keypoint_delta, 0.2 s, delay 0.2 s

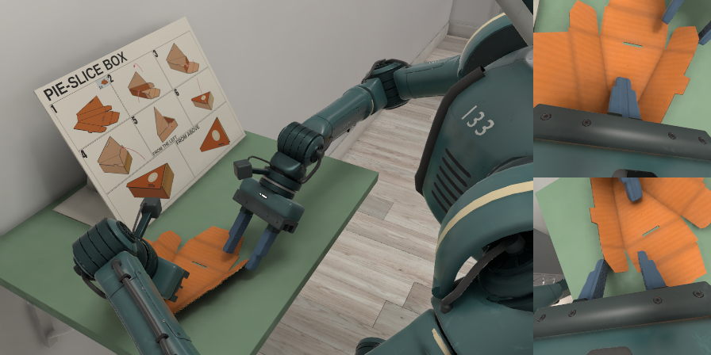R -34 606 622, -46 76 -46, -70 1 71, 46. L -143 618 567, 24 83 49, 88 3 -48, 0. Base. Camera 635, 1 58 81, 100 -1 0

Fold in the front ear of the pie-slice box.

R459498513497499502503500496 L501514501504501494496502498 B500500500
